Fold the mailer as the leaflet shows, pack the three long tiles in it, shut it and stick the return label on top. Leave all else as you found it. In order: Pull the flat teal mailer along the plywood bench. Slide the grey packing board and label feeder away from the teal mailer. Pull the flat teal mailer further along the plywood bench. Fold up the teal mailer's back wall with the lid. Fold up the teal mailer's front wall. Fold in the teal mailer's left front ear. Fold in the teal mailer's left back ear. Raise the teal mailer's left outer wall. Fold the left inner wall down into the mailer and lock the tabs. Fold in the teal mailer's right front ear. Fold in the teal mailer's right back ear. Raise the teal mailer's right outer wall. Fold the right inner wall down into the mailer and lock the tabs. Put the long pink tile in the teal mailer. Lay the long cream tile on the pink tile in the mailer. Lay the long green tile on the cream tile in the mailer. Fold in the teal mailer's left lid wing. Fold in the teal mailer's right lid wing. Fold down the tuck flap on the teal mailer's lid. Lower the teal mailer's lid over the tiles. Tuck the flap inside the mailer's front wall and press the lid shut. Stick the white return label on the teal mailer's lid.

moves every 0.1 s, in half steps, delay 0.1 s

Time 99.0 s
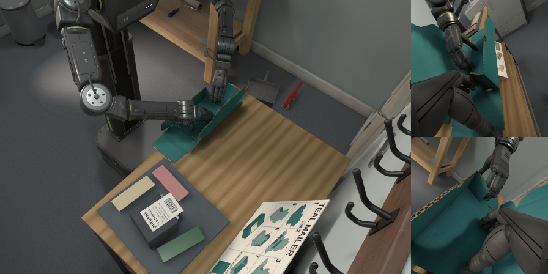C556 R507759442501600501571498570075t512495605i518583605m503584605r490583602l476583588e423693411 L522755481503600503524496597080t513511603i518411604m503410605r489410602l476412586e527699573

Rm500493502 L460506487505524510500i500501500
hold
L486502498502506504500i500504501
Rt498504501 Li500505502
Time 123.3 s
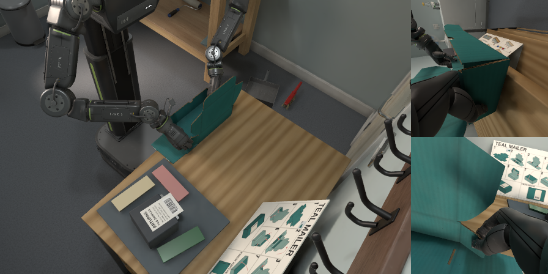C556 R497751415543586526561494421000t512535604i516546606m504545605r490542602l477540591e389706419 L531753465564564457563489577003t512468603i515452604m504452604r489453602l477453592e543672551

Lt507465478i502518492m500512494r501507497
Lt507464477i499518490m501512493
hold
Lt507463475i499519490m501512493r501507497
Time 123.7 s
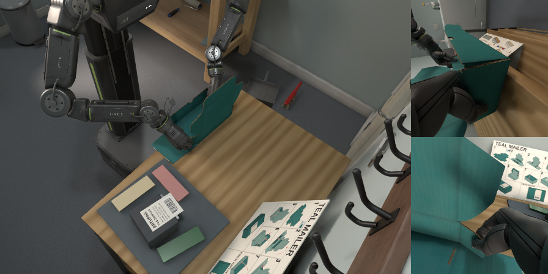C556 R497751415543586526561494421000t512535604i516546606m504545605r490542602l477540591e389706419 L531752464564564457563489577003t513468603i517453604m506453604r489454602l477453592e543672551

Lt507462474m498513492
L499504501499500501500
L499504501490500507500t505468481i498515493m498511493r501506497
L499504501481500515500t504473486i498512495m499509495r501505498
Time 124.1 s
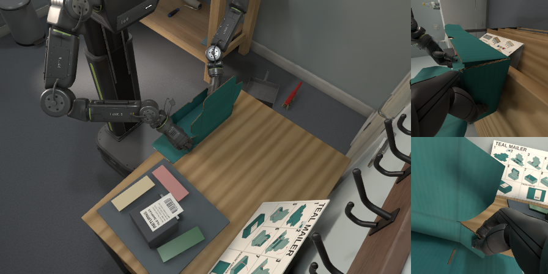C556 R497751415543586526561494421000t512535604i516546606m504545605r490542602l477540591e389706419 L531752464564564457563490577003t513469603i518453604m504453603r489454602l477453592e543672552

L499506501471500522500t504477489i499509496
L500506503467500527500t504479491i500507497m499508496r501505498
L502510504474500522500t505481492i500505498m500507496
L502516504484500515500t506481493i500503499m501506497l500501499
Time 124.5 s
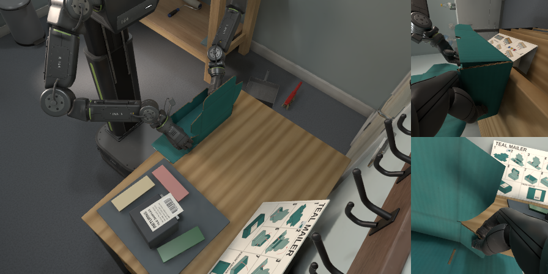C556 R497751415543586526561494421000t512535604i516546606m504545605r490542602l477540591e389705419 L530753464556564447563509577004t510470603i517454603m503453604r490452603l476452592e539681562

L503520503t507482494i500502500r500506497l501502499
L501524501t507483495i500501500l502503499
L501526501t508483495l503503499
L501526501t505482493i500505498m500503500r501504498l502502499
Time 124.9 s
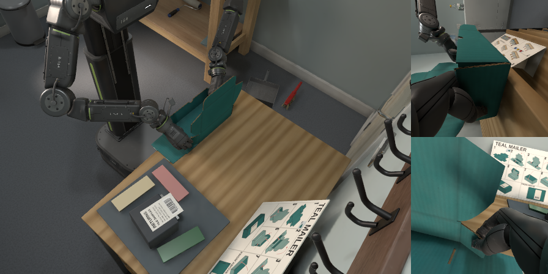C556 R497751415543586526561494421000t512535604i516546606m504545605r490542602l477540591e389706419 L530754464555563445563513577005t510471604i517454604m504453603r489451603l474450592e537685564

hold
Rt502517493i501486494r500499500 L501520501i500504498
Lt506483494r501503499l503502499
Ri500487495
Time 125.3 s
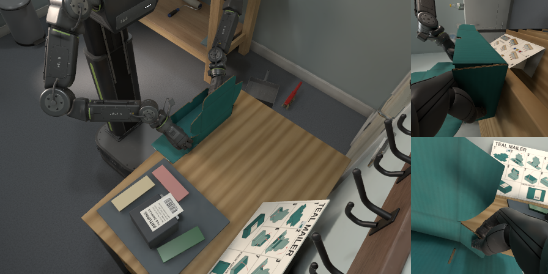C556 R497751415543586526561494421000t514534604i519546606m504545605r490542602l477540591e389706419 L530755464554564446562513577004t507470604i518454604m503452605r489451602l473449592e537685564

Rt500517493i498489496
Ll503502500
Ri498488495
hold
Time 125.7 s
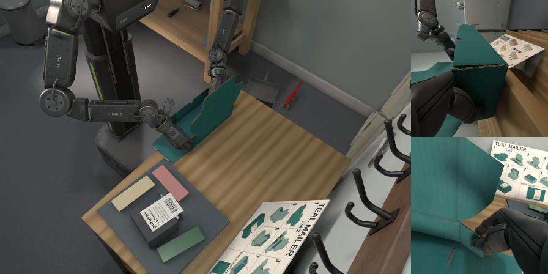C556 R497751415543586526561494421000t514535604i519546606m504545605r489542602l477540591e389706419 L530755464554565446562513578004t506470603i518454603m503452605r490450603l475448592e538685564

hold
Le481534515
Ll502503499e466554531
Le454570542
Le447574543
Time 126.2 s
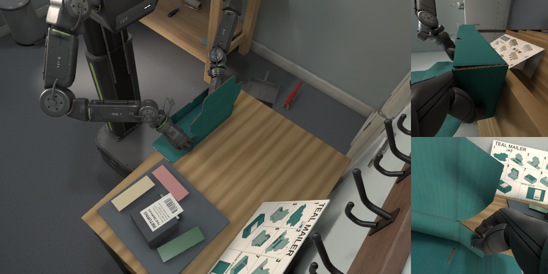C556 R497751415543586526561494421000t514535604i519546606m504545605r489542602l477540591e389706419 L530755464554565446562513578004t506470603i518454603m503452605r490450603l475449592e535688567

Le445572539
Le445568536
Ll502502500e445566531
L503516500e446562526
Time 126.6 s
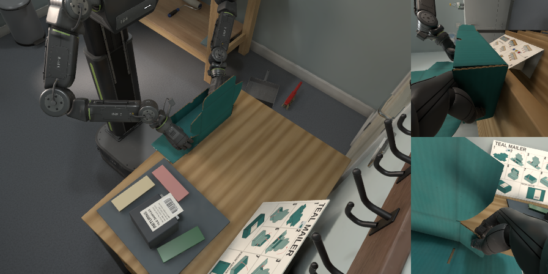C556 R497751415543586526561494421000t514535604i519546606m504545605r489542602l477540591e389706419 L530755464553566447562513578004t506470603i518454603m503452605r490450603l476448592e530695571

Ri497487495r500498499 Le447558522
Le448554518
Ll501503499e448552515
Rt500516493i500486494 Le447550513
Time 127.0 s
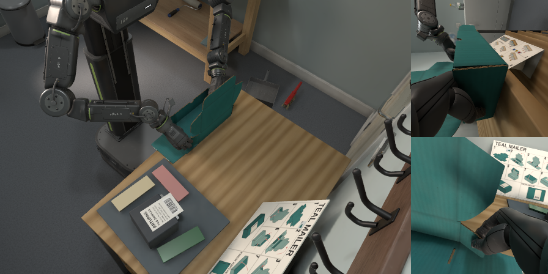C556 R497751415543586526561494421000t513535604i516546606m504545605r489542602l477540591e389706419 L530755464553565446562513577004t506470603i518454603m503452605r490450603l476449592e524701574

Le445550512
Le451544509
Ri498487495
hold
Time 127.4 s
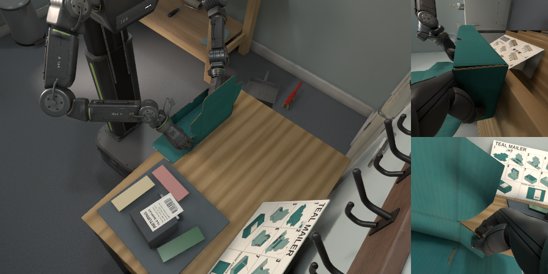C556 R497751415543586526561494421000t513534604i518546606m504544605r489541602l477540591e389706419 L530755464553565446562513577004t506470603i518454603m503452605r490450603l476449592e518707576

hold
Ri500486493
hold
hold
